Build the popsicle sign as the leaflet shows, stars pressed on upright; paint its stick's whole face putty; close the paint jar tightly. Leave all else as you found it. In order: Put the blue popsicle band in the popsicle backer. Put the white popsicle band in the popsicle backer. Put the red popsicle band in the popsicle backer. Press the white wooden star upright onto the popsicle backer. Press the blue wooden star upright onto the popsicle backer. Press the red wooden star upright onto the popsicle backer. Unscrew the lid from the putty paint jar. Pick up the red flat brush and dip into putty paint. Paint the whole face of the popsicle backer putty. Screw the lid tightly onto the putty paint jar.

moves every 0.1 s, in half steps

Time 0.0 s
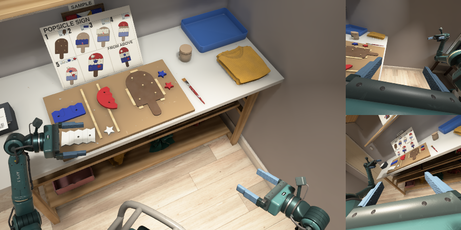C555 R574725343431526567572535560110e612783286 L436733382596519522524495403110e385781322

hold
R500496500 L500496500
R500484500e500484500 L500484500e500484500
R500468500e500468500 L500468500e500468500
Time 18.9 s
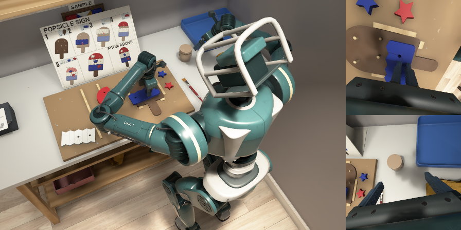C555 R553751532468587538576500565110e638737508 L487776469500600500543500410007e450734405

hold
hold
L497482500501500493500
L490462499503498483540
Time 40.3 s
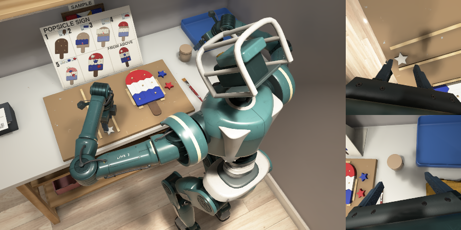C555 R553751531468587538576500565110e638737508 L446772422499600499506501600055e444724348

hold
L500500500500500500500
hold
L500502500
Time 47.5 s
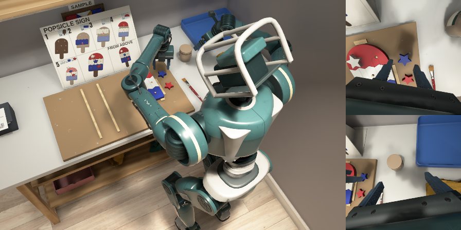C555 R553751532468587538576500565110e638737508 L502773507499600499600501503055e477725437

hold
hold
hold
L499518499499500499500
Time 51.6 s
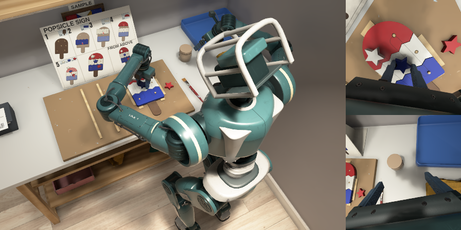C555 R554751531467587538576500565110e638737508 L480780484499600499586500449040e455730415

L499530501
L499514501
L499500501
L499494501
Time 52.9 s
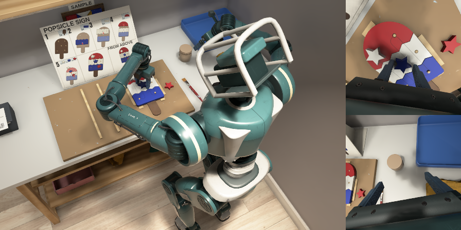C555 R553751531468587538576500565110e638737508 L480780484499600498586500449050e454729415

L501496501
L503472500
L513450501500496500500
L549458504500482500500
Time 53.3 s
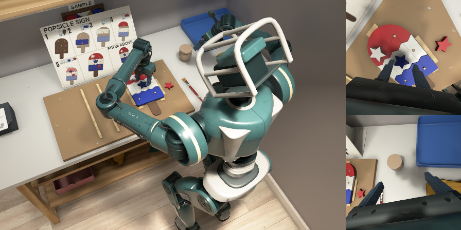C555 R553751531468587538576500565110e638737508 L481774485499600498586500450050e455727416

L590482509500468500505
L614498513501460501500e542514548
L616504512501458501500
L596506509500464500500
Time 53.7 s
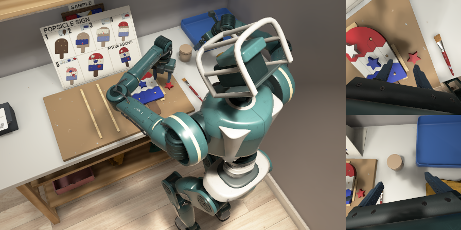C555 R553751532468587538576500565110e638737508 L505772487499600499597501478055e463728425

L568506506500476500500
L534504503500488500500
L510500501501496499500
hold
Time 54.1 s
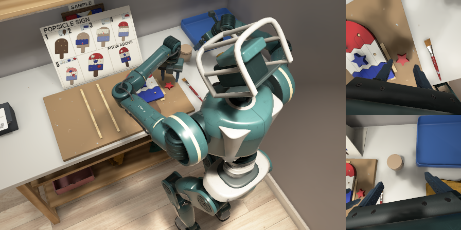C555 R553751531468587538576500565110e638737508 L512773488499600499599501486055e467729429

hold
L500518497
L501536496
L500542494499500499500
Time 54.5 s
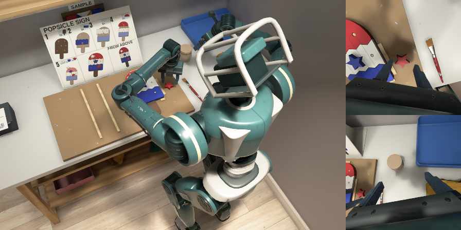C555 R553751531468587538576500565110e638737508 L512777487500600499599500486055e467731429

L500538494
L500532497
L500522500
L499512501
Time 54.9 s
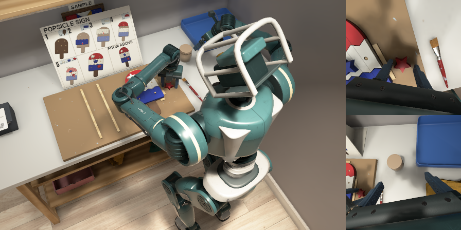C555 R553751532468587538576500565110e638737508 L512783487500600499599500486055e467734428

L500504500500500500460
L500500500500500500460
L500500500500500500460
L500500500500500500460
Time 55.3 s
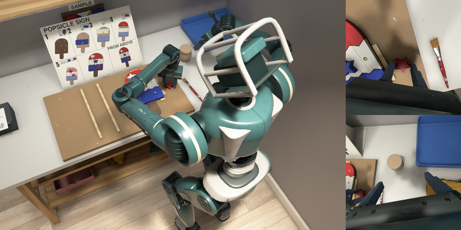C555 R553751532468587538576500565110e638737508 L512784487500600499599500486040e467735428

L500500500500500500490
L500500500500500500490
L500496500500500500490
L500476500
L497456497500502500500
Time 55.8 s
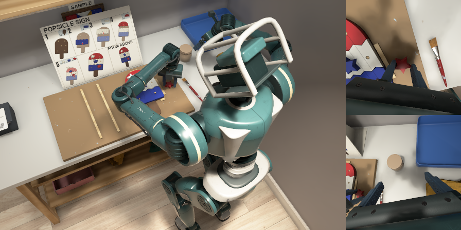C555 R553751532468587538576500565110e638737508 L512782487500600499599500486039e467734428

L477452480500514500500
L455462463500528500500
L435478446500538500500
L430496440500542500500
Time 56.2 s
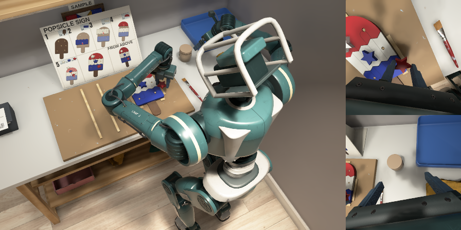C555 R553751532468587538576500565110e638737508 L501773478500600499594500465039e459730421

L446512455500534500500
L469520474499520501500
L489514491
L497504497
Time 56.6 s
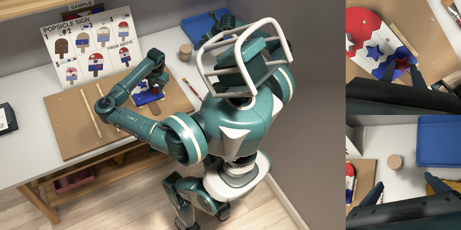C555 R553751532468587538576500565110e638737508 L496776473499600499588500453039e453730412

hold
hold
L499506501500506497500
L499514501500510497500
L499516501499508499500
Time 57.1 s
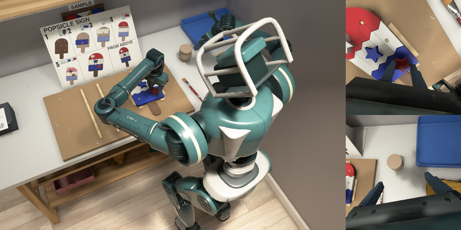C555 R553751532468587538576500565110e638737508 L495778473500600499586499449039e453731412

L499516501
L500516500
L500520500
L499528499
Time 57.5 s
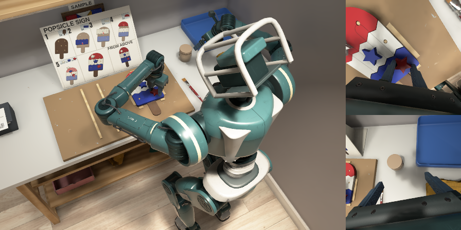C555 R553751531467587538576500565110e638737508 L495780473500600499585499448039e453732412

L499536499500500500500
L499538499
L499534499
L500520500
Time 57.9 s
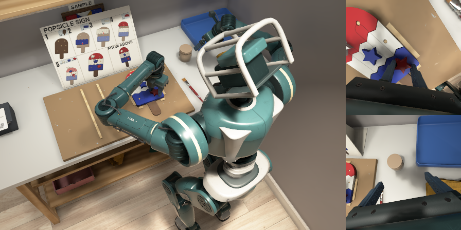C555 R554751531467587538576500565110e638737508 L495780473500600500585500448039e453732411

L500504500
L500498500
L500496500
hold
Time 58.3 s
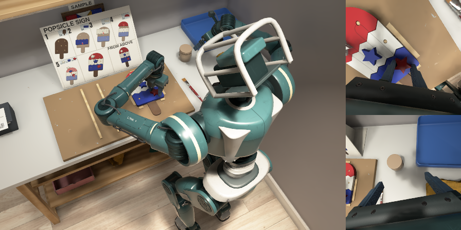C555 R553751532468587538576500565110e638737508 L495780473500600499585500448039e453732412

hold
hold
hold
R491506506493524501469 L500500500
R484514513484552504500 L500502500500500500511
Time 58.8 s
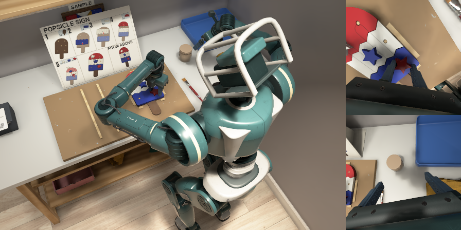C555 R553751532470587538581502559110e636738509 L495780473500600499585499448039e453732412

R477518514479570507500e443500517
R476520515476580507500e448474521 L500498500
R476520515476582507500e453458521 L500474500
R474522517476584507500e450460518 L504454510504500496500
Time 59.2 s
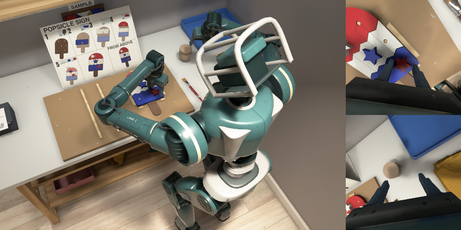C555 R548756535486593535599513506079e624734513 L495778473500600499585499448050e453731412

R473522515475584508500e450458515 L522462545521502485500
R473522513475584508500e452466511 L542486582543504472500
R473520513477584508500e453474507 L555506606554504463500
R470520513477586508500e452488503 L559514619561504459540
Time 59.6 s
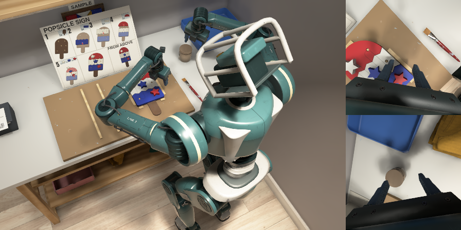C555 R542760538499598522582513444079e614727516 L503773488518595524584498446050e454735412

R467520513476586510500e449500500 L562516622564506459540
R469520511475582508500 L560514620564506459538
R473516510479570507500 L560512618562506458500
R479512507486552506500 L555510609560504461500
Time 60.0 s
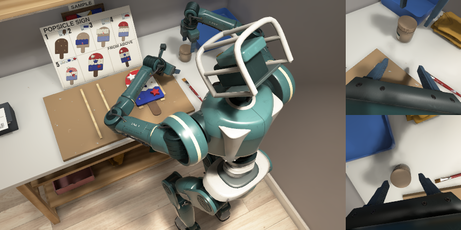C555 R536764540502600505541504409079e603727515 L515776511543571557581498442079e461751413

R489506503494528503500 L542508585548502469500
R497502500499510501500 L528506560534500478500
L514504531520500489500
hold
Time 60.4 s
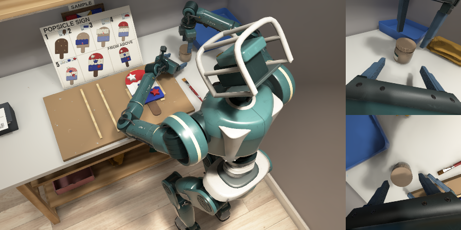C555 R534765541500600500523500403079e602728515 L523777527556540573580500440094e471761415

hold
hold
R497516506 L510506516
R494532508 L523512531
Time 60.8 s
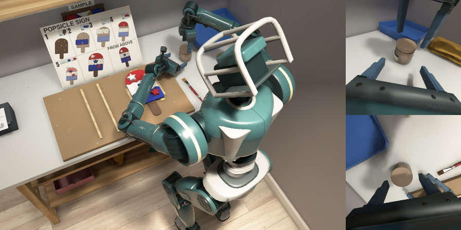C555 R533766541500600500523500403079e602728515 L524778529556539574580500440094e472761416

R494536506 L531514543
R499528501 L531514543
R500516500 L528510537
L525508531
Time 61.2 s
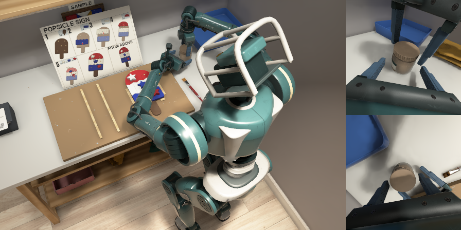C555 R533772542500600500523500403079e601731514 L530781537556539573580500439094e481760424

L520506528
L518506524499500499500
L511504514
R500500500500500500460 L504502504500500500460
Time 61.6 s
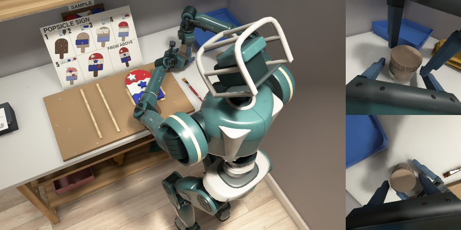C555 R533772542500600500523500403079e601731514 L534782542556539573579500439094e486759429

R500500500500500500460 L499500499500498500460
R500500500500500500460 L499500499500500500460
R501500499500500500460 L500500500500500500460
R500500500500500500490 L500500500500500500460
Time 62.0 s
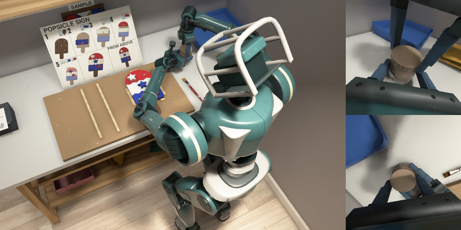C555 R533772542500600500523500403064e601731514 L534782542556539573580500440068e486759429

R500500500500500500490 L500500500500500500490
R500500500500496500490 L500500500500500500490
R500500500500482500500 L500500500500500500490
R500500500500462500500
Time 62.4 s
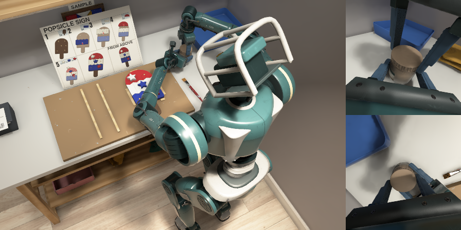C555 R533772542500600500528500404064e601731514 L534782543553539575582500442067e486759429

R500500497500432500500
R500498497499406499500
R500498497499388499500
R500498497499378499500
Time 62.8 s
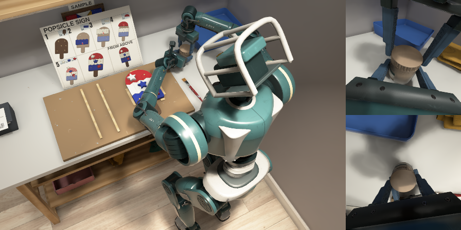C555 R533772542500600500582500443064e602729515 L534782542555539574580499440067e486759429

R501498499501380499500
R500498500501384499500
R500498500501384499500
R499498501501384499500
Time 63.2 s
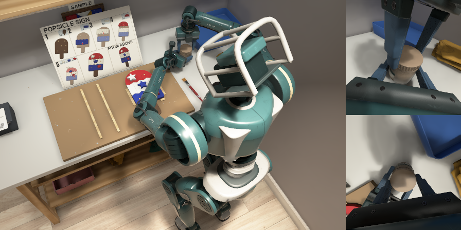C555 R533772542500600500597500526064e602728515 L534782542556538574580499440067e486759429

R499498501501382499500
R499498501501384499500
R499498501501384499500
R499498501503384500500
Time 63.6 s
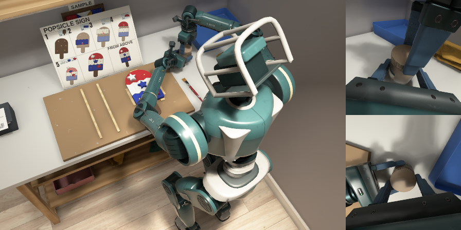C555 R533772542500600499544501590064e602726515 L534782542556538574580499440067e486759428

R499498501503382500500
R497498500503384500500
R497498500503386500500
R497496500500384500500
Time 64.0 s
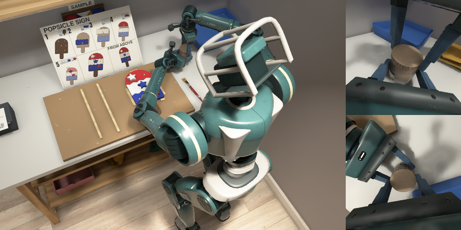C555 R533772542500600500470500595064e603725515 L534782542556538574580500440067e486759428

R497496500500384500500
R499496499501384501500
R499496499501384501500
R499496499501382501500
